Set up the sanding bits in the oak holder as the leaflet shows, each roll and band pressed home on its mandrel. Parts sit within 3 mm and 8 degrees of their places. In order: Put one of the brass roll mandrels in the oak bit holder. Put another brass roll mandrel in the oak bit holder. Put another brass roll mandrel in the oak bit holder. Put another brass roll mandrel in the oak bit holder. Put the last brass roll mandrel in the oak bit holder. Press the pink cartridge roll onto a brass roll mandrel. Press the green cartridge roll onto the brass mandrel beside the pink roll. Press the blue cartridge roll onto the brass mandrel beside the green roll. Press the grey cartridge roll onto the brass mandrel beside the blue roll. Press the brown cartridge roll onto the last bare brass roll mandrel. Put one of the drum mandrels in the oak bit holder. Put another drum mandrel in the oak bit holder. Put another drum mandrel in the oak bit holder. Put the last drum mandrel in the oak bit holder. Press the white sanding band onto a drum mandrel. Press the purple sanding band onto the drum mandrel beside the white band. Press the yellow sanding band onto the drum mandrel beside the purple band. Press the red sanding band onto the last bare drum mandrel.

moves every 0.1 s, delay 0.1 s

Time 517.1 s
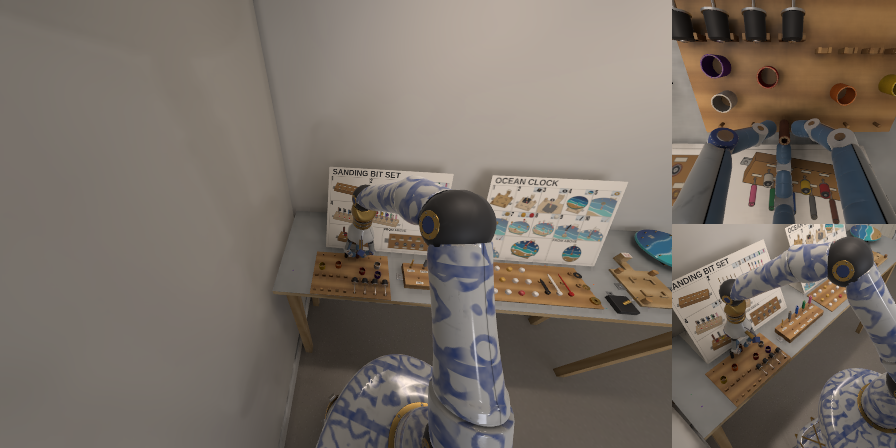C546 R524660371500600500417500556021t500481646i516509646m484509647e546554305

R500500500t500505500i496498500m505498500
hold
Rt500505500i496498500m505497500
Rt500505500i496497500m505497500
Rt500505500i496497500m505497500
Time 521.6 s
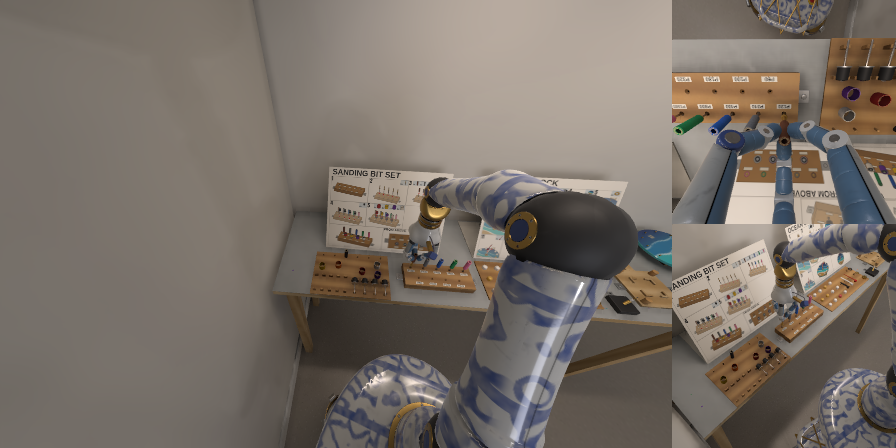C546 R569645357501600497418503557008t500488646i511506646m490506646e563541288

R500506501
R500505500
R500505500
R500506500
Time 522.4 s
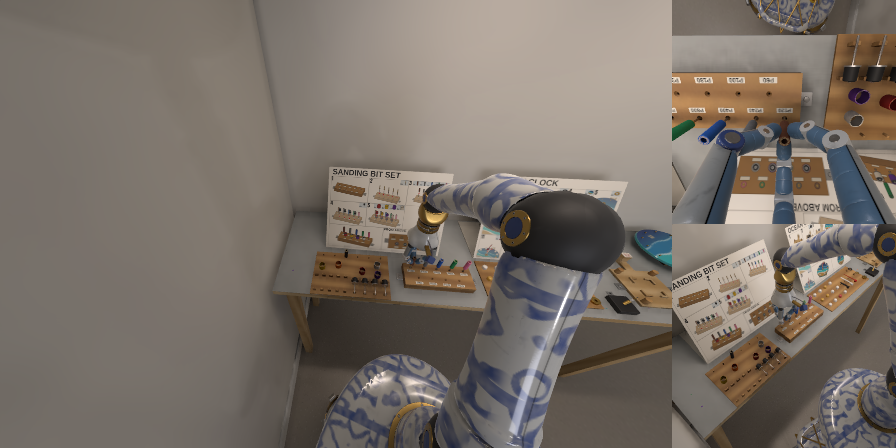C546 R569650357501600497418503557008t500488646i511506646m490506646e564543291

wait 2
Rt500504498i495496497m504498498
R500501500t500501499i498499499m501499499
Rt500499500i501500500m499500500
R500500500t500499500i501501500m499501500
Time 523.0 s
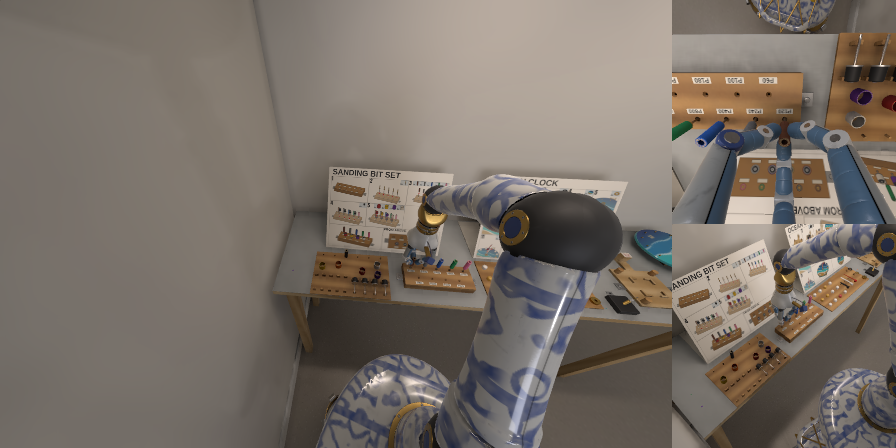C546 R569651357501600497418503557009t500487646i512507646m490506646e564543291

Rt500498500i502501500m499501500
R500498500t500498500i502501500m498501500
R500495500t500497500i503501500m497502500
R500490500t500497500i502501500m497502500
R500484500m497502500
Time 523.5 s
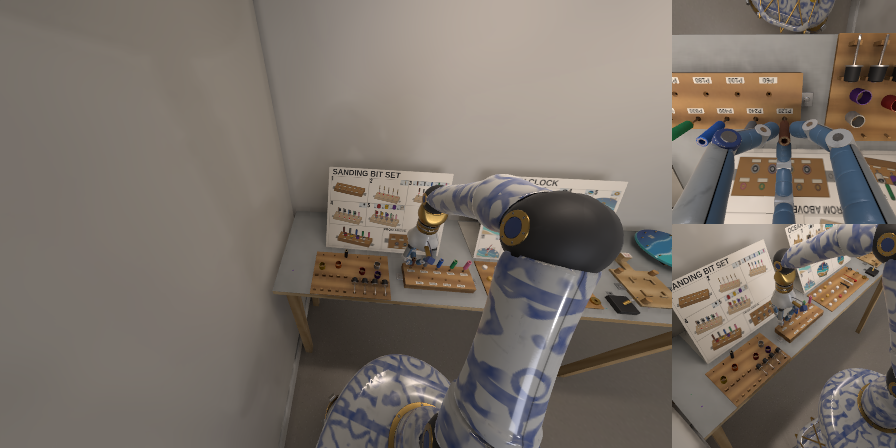C546 R569650357501600497418503557015t500485646i514508646m487507646e564543291

R500480500t500498501i501501501m498501501
R500483499
R500488500
R500494500
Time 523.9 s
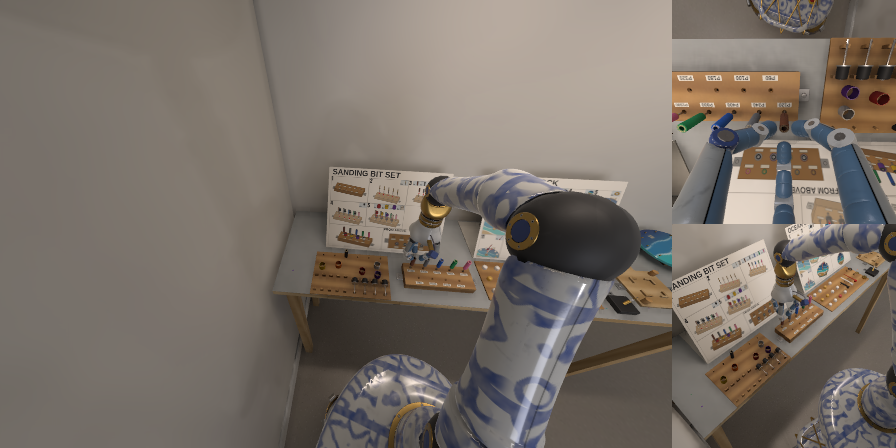C546 R569643357501600497418502557021t500482647i516509647m484509647e563541288

hold
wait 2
Rt500505499i502501500m498501500
Rt500508496
Rt500508496m498501500
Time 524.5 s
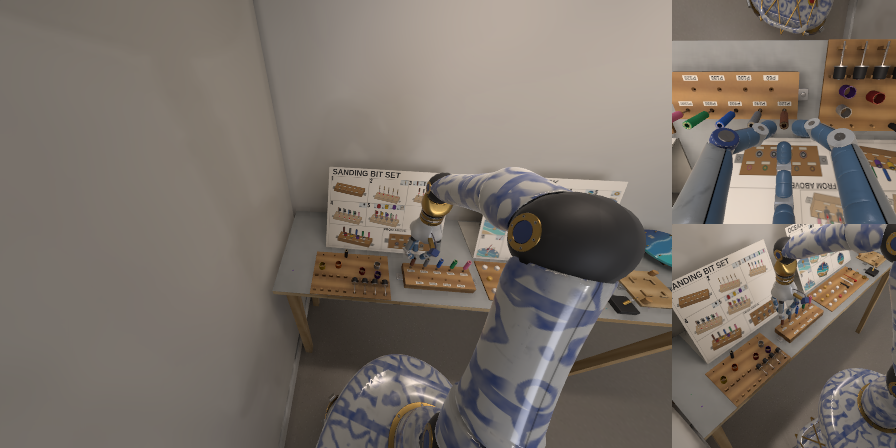C546 R569642357501600497418503557021t500483647i517510647m484509647e563540287

Rt500508496
Rt500508496
Rt500508496
Rt500507495
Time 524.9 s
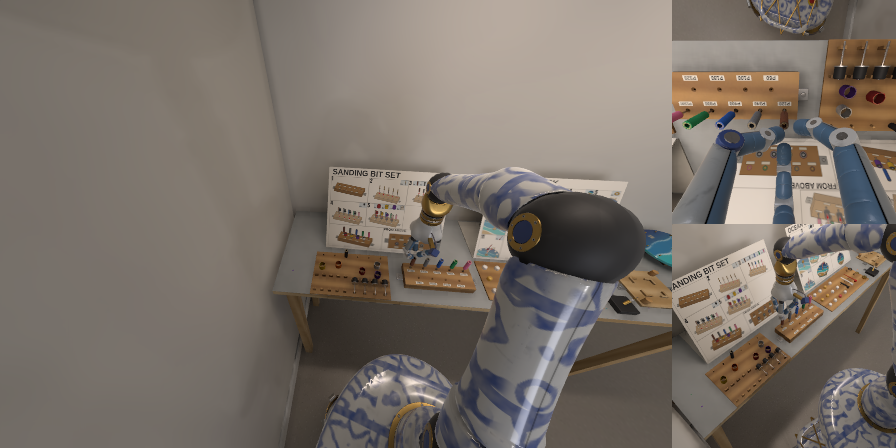C546 R569642357501600497418503557016t500494641i518510647m482510647e563540287

Rt500507495
Rt500507495
Rt500507495
Rt500506494
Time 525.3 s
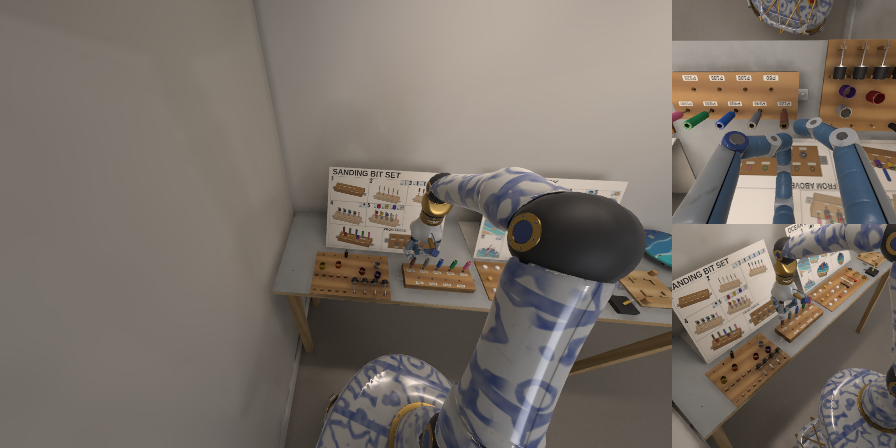C546 R569642357501600497418503557014t500503635i518510647m482510647e563540287

Rt500506494
Rt500516480
R497501499499498501500t500516481
R493502499499496501500t500514485
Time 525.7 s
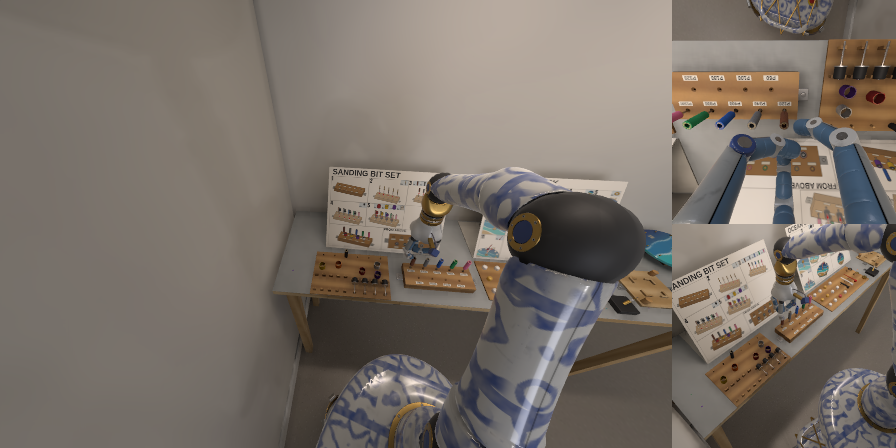C546 R569642357501600497418503557021t500514624i518510647m482510647e563540287

R490502499498491503500t500506491
R488502498496486504500t500502494
R486503497495481506500
R483504497494478507500t500500497
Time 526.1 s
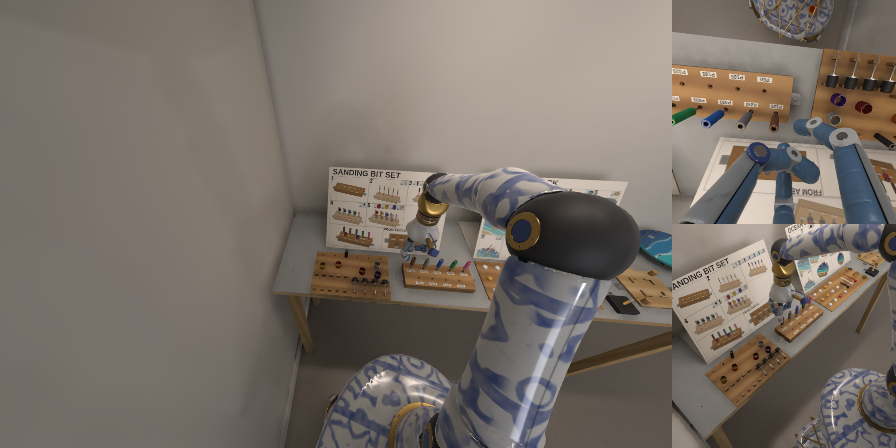C546 R565642356498600493411501546030t500527607i518510647m482510647e564541289

R480504497493475508500t500500496
R477505497493474508500t500500496
R475506496493474508500t500500496e499512516
R474506495493474508500t500500497
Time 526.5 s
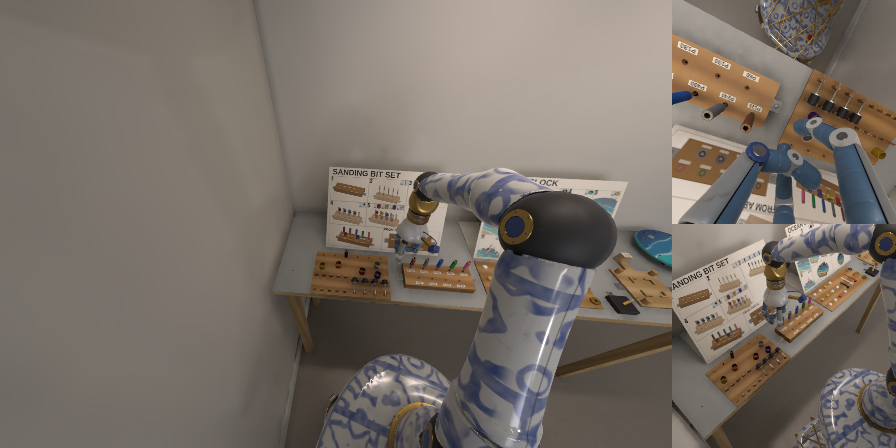C546 R557644354492598482401494513030t500527602i518510647m482510647e566545294

R472506495493473508500
R473506495493474508500
R472506495492474508500t500500501
R472507495492474508500
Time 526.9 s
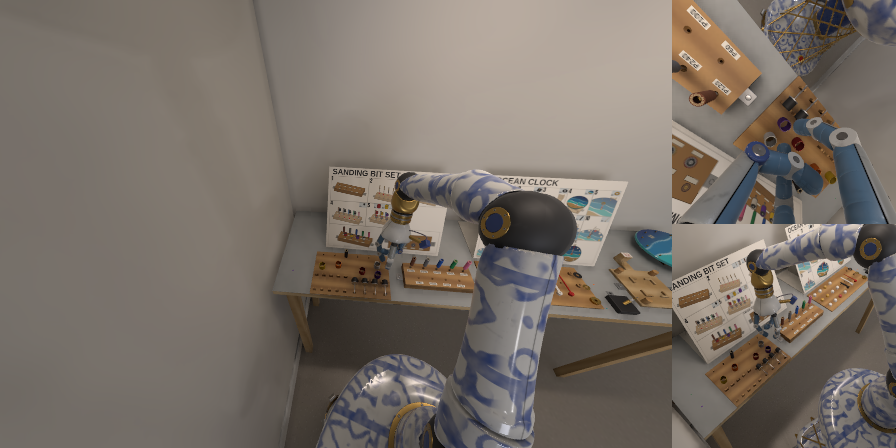C546 R545647352491594468405482476030t500527599i518510647m482510647e565551301

R472508496493474508500t500501502
R473508496493474508500
R474507495493474508500t500501502
R476507496493473508500
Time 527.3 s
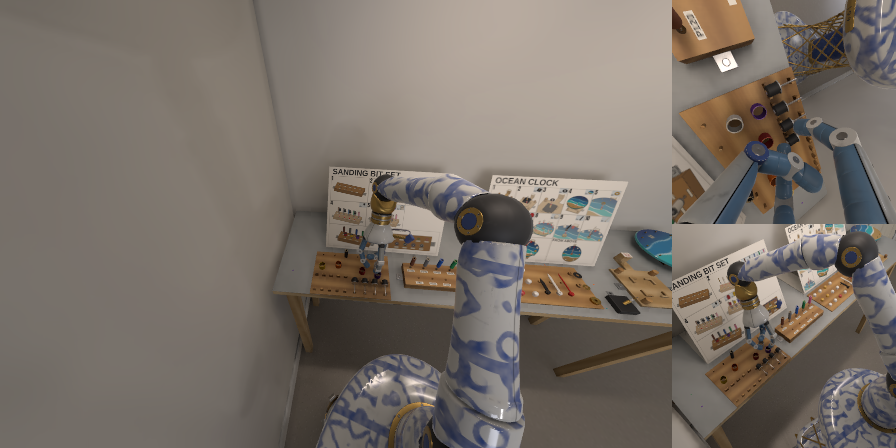C546 R533650350495589455423468445030t500528601i518510647m482510647e561559309

R479508496493474508500
R480508497493474508500
R484508497494476507500
R487507498494479506500
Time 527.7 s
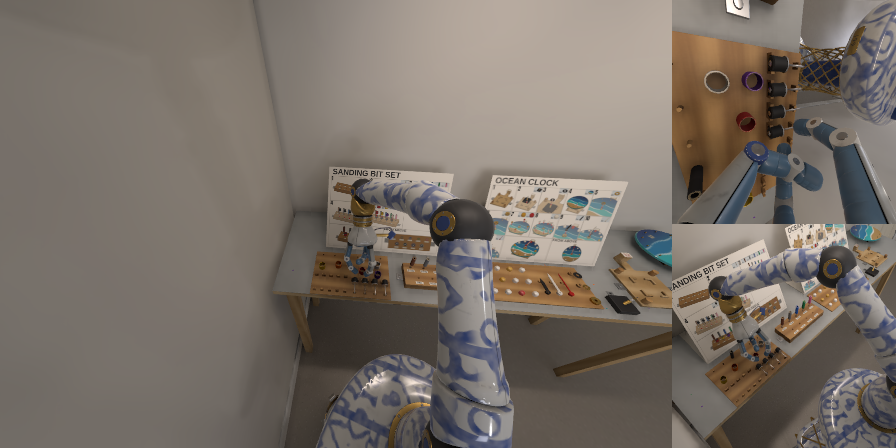C546 R524653348505583445454453425031t500529602i518510647m482510647e556567316

R490507498495483505500
R493507499497488504500
R497508499499493502500
R499508499500497501500
